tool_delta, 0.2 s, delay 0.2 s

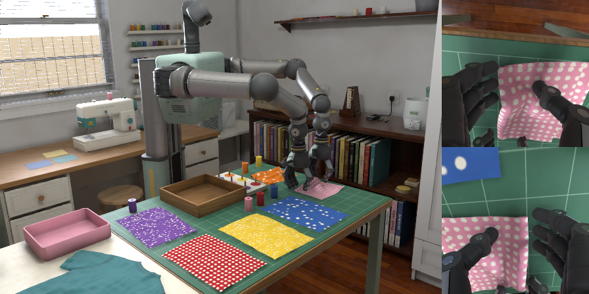R 297 598 1525, 3 100 3, -67 0 74, 42, tips 0 -31 145, 23 29 146, 0 29 146, -23 29 146. L 399 598 1608, -3 100 -5, 68 -1 -73, 42, tips 0 31 145, 23 -29 147, 0 -29 147, -23 -29 147. Base. Camera 624, -1 27 96, 100 4 0

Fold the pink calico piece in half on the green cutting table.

R500507496500500500501t500500500i500500500m500500500r500500500 L500492496500500500501t500501500i500500500m500500500r500500500 B500500500
